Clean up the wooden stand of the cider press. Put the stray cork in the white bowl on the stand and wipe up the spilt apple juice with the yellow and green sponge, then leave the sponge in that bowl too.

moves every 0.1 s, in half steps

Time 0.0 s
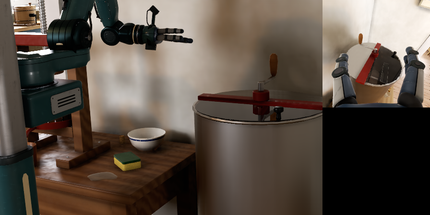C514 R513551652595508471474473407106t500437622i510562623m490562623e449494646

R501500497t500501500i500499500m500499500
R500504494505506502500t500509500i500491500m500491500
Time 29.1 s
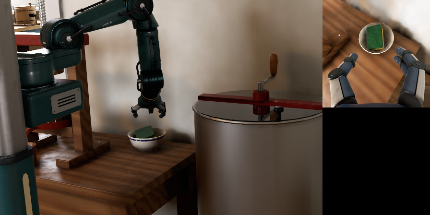C514 R482620695490567573599500513072t500456622i510543623m490543623e478525647

done
